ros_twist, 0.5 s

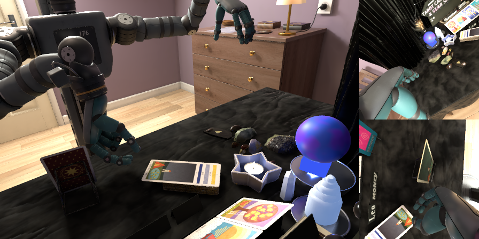R 544 -45 65, 51 56 -66, -28 -61 -74, 16, tips 15 31 124, 23 62 126, 6 62 126, -10 40 66, -22 39 60. L 399 390 223, 0 0 -100, -100 0 0, 96, tips 15 12 123, 21 -106 124, 4 -106 125, -13 -107 122, -28 -104 102. Camera 950 -179 346, -75 49 -46, 58 81 -7

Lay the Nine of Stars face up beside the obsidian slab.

right_twist: {linear: {x: 0.012, y: 0.013, z: -0.065}, angular: {x: 0.27, y: 0.15, z: -0.34}}
right_gripper: {position: 0.016}
right_thumb: {thumb_x: 0.000, thumb_y: 0.000, thumb_z: 0.000}
right_index: {index_x: 0.000, index_y: 0.000, index_z: 0.000}
right_middle: {middle_x: 0.000, middle_y: 0.000, middle_z: 0.000}
right_ring: {ring_x: 0.000, ring_y: 0.000, ring_z: 0.000}
right_little: {little_x: 0.000, little_y: 0.000, little_z: 0.000}
left_twist: {linear: {x: 0.000, y: 0.000, z: 0.000}, angular: {x: 0.00, y: 0.00, z: 0.00}}
left_gripper: {position: 0.096}
left_thumb: {thumb_x: 0.000, thumb_y: 0.000, thumb_z: 0.000}
left_index: {index_x: 0.000, index_y: 0.000, index_z: 0.000}
left_middle: {middle_x: 0.000, middle_y: 0.000, middle_z: 0.000}
left_ring: {ring_x: 0.000, ring_y: 0.000, ring_z: 0.000}
left_little: {little_x: 0.000, little_y: 0.000, little_z: 0.000}
